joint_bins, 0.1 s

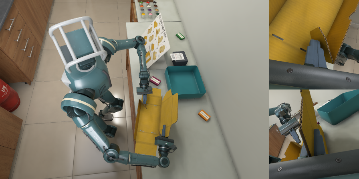R joints 51 33 -43 51 142 -87 -77, 556 -158 141, -5 100 1, 96 5 -28, 2. L joints 66 46 -85 121 65 -48 5, 400 26 57, 22 -60 -77, -95 -32 -1, 0. Torso joints 351. Base. Camera 365 -499 1142, -5 49 -87, 98 20 6

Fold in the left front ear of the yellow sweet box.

128 128 128 128 128 128 128 1 125 121 127 127 123 127 131 0 128 128 128 128
